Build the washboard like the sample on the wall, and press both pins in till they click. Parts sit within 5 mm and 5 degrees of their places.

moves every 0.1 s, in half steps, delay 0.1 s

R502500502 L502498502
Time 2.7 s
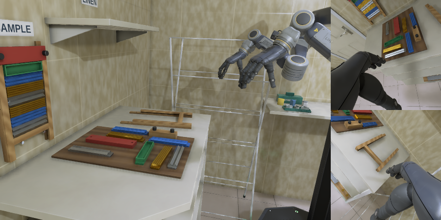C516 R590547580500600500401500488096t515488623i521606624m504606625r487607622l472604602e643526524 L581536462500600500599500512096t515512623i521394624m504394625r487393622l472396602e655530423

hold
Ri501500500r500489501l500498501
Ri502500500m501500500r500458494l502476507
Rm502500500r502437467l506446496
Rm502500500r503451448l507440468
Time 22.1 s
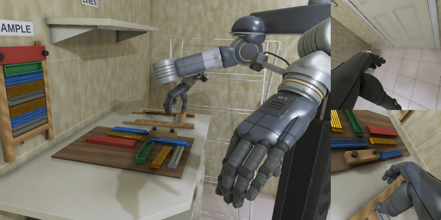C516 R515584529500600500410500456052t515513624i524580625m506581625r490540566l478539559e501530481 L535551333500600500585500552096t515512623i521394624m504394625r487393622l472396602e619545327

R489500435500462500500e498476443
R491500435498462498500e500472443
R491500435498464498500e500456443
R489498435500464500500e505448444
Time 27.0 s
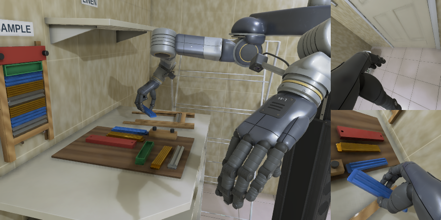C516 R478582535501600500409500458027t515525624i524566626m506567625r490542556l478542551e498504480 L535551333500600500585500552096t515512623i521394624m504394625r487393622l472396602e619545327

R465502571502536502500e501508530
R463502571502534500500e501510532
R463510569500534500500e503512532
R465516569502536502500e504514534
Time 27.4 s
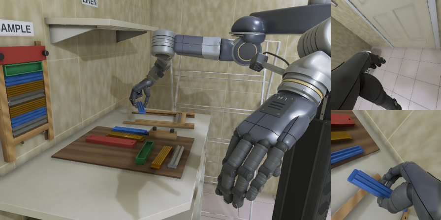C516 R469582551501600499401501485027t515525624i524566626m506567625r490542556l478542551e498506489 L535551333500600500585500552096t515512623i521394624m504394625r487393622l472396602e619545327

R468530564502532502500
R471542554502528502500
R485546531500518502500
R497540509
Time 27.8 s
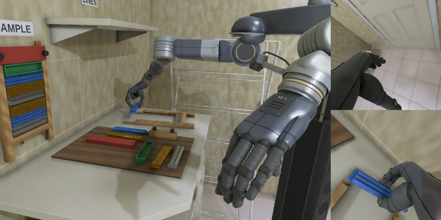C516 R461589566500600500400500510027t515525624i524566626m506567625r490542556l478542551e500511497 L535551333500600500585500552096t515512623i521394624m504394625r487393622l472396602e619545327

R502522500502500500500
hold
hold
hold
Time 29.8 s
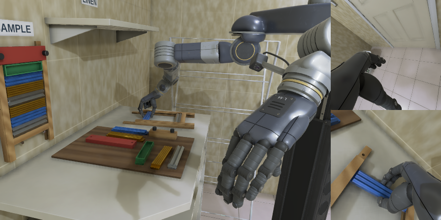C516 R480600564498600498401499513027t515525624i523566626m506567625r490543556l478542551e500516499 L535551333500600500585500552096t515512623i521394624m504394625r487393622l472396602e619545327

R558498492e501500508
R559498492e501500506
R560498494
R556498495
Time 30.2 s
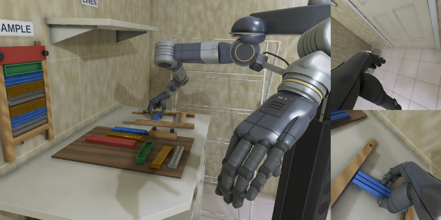C516 R493600563498600498401499513027t515525624i523566626m506567625r490543556l478542551e501515500 L535551333500600500585500552096t515512623i521394624m504394625r487393622l472396602e618545327

R546498494
R532498497
R516498499
R506500499
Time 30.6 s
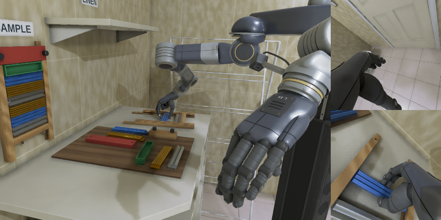C516 R503600561498600498401499513027t515525624i523566626m506567625r490543556l478542551e501517502 L535551333500600500585500552096t515512623i521394624m504394625r487393622l472396602e618545327

hold
hold
R504498499t501513497i499493498m500494498
Rt500504499i500498499m500498499
R506498501t500499500i500501500m500501500
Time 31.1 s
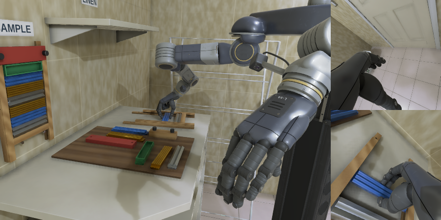C516 R503600561499600497401499513027t515525624i523566626m506567625r490543556l478542551e501517502 L535551333500600500585500552096t515512623i521394624m504394625r487393622l472396602e618545327

R506498499500500498500t500498500i500502500m500502500
R504496499499500492500t500497500i500503500m500503500e497490492
R500494500499498484500t500496500i500504500m500504500
R498492500500498476500t500494500i500508500m500507500r500499502l501498502
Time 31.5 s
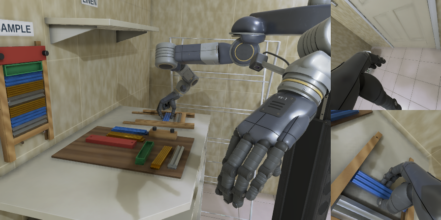C516 R504600561501600497401502513032t514522624i524569626m506569625r490543556l478542551e501516502 L535551333500600500585500552096t515512623i521394624m504394625r487393622l472396602e618545327

R500490498499498472500t501496500i500506500r500498506l500499503
R508490499500500478500r500499504l500499504
R520494499500500486500l500499503
R530498497r500500502l501498504
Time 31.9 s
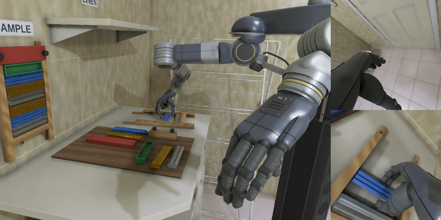C516 R505598561520598497403520512044t515517624i524576626m506576625r490541561l478541554e500516496 L535551333500600500585500552096t515512623i521394624m504394625r487393622l472396602e619545327

R534498496e501498506
R532498497r500500502l501499503e501496508
R526498498r500500502
R516500497r500500502
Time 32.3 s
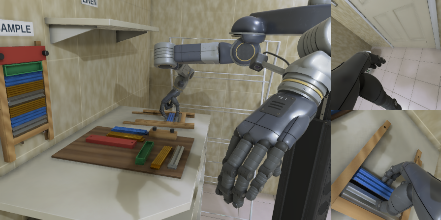C516 R511597560522597497403523512044t515517624i524576626m506576625r490541563l479539558e500516497 L535551333500600500585500552096t515512623i521394624m504394625r487393622l472396602e619545327

Rr500500502
hold
Rr500499501
hold
Re502532486
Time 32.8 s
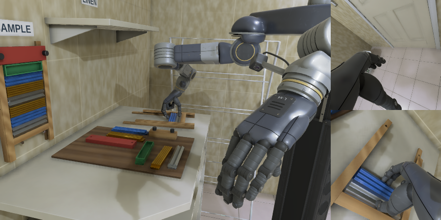C516 R513598560522597497403523512045t515517624i524577626m506576625r490541566l479538559e500517498 L535551333500600500585500552096t515512623i521394624m504394625r487393622l472396602e619545327

Re506566475
Re512578474
Re519578479
Re523574482
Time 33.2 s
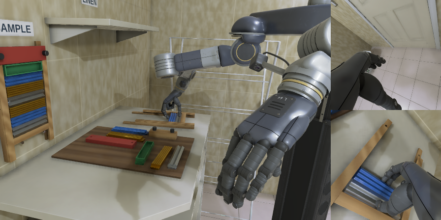C516 R513598560523597497403523512045t515517624i524577626m506577625r490540566l479538559e502528494 L535551333500600500585500552096t515512623i521394624m504394625r487393622l472396602e619545327

Re530574485
Re534574488
Re537568492
Re540564495
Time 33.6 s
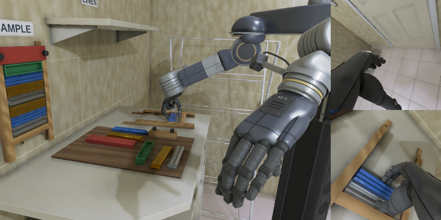C516 R513598560523597497403523512045t515517624i524577626m506577625r490540566l479538559e508545490 L535551333500600500585500552096t515512623i521394624m504394625r487393622l472396602e619545327

R504498501e544562499
Re547558502
Re549552504
Re550548506
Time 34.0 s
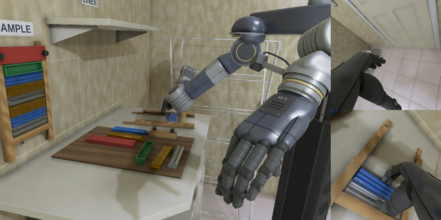C516 R513597560523597497403523512045t515517624i524577626m506577625r490540566l479538559e518559490 L535551333500600500585500552096t515512623i521394624m504394625r487393622l472396602e619545327

Re550544508
Re550538510
Re551534512
Re549530514
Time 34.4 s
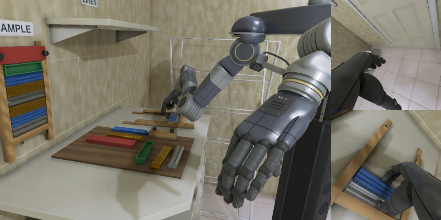C516 R513597560523597497403523512045t515517624i524577626m506577625r490540566l479538559e529568493 L535551333500600500585500552096t515512623i521394624m504394625r487393622l472396602e619545327

Re547526514
Re547522514
Ri500499500e545520515
Ri500499499m500499500e543516515
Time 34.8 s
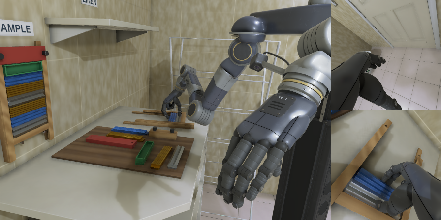C516 R513597560523597497403523512045t515517624i524577626m506577625r490540566l479538559e540574496 L535551333500600500585500552096t515512623i521394624m504394625r487393622l472396602e619545327

Re541514515
R502498500t500497500i500503500m500503500e535510514
R500492500i500504500m500504500e520504513
R500482500501500504500t500497500e508500509
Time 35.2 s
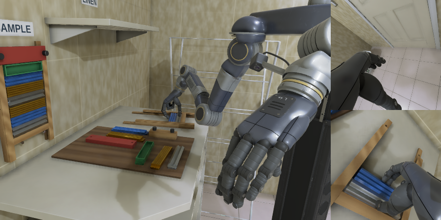C516 R513597560523597497403523512046t515516624i524577625m506577625r490540566l479538559e549577500 L535551333500600500585500552096t515512623i521394624m504394625r487393622l472396602e619545327

R502468498502500512500
R502454487503500520500
R501448459502502524500
R498452429502504524500
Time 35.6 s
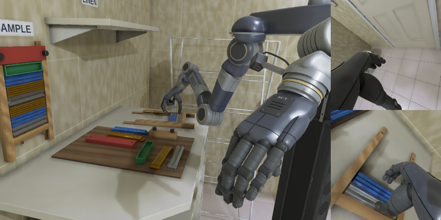C516 R512591559514599498402514512052t515514624i524580625m506580625r490540566l479538559e550577500 L535551333500600500585500552096t515512623i521394624m504394625r487393622l472396602e619545327

R495466412503504516500
R491480402501504508500
R489490398499504504500
R491496398498504502500
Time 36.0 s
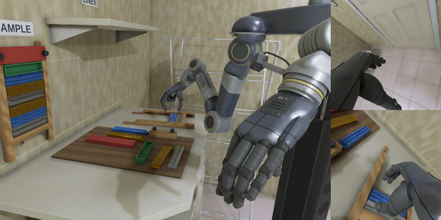C516 R510583540502600500401502515052t515513624i524580625m506580625r490540566l479538559e559582489 L535551333500600500585500552096t515512623i521394624m504394625r487393622l472396602e619545327

R491500400498504502500
R489500400498504502500
R489500400498504500500
R489500398498504500500
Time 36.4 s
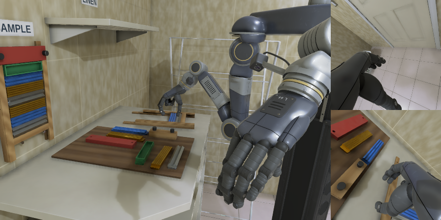C516 R508583517500600500402500518052t515513624i524580625m506580625r490540566l479538559e575583479 L535551333500600500585500552096t515512623i521394624m504394625r487393622l472396602e619545327

R489500398500504500500
R491500400500504500500
R489500400498506500500
R489500400498506500500
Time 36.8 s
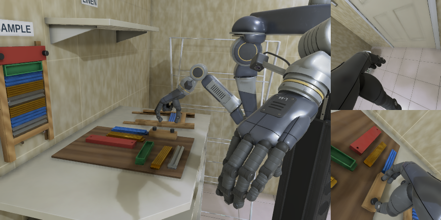C516 R505583494500600500402500521052t515513624i524580625m506580625r490540566l479538559e587582479 L535551332500600500585500552096t515512623i521394624m504394625r487393622l472396602e619545327

R489502400498504500500
R489504400498504500500
R488506403500506500500
R488512407
